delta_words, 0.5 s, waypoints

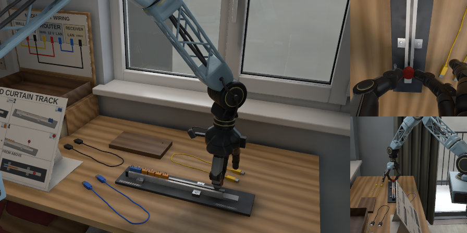R 142 588 834, 0 100 0, 35 0 94, 20, tips 0 -23 175, 30 95 176, 0 20 177, -30 94 176. Camera 666, 1 42 91, 100 -1 0

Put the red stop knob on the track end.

R down 13 close 14t500508497i500501500m500488496r500500500
